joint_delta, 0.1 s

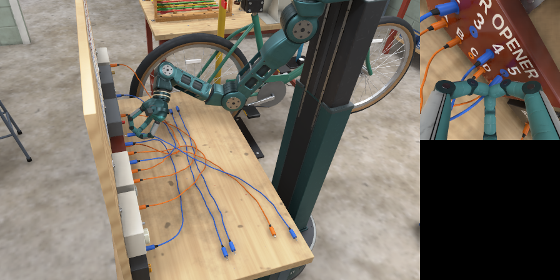R joints 23 27 91 49 -104 52, 622 -92 125, 69 4 -72, 25 -95 18, 1, tips 0 -10 137, 5 3 134, -9 5 138. Torso joints 726. Base. Camera 796 858 938, -33 -67 -66, -91 41 5

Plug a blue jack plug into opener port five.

R501506483498506491499t500509493i493496495m511493491 B500500500
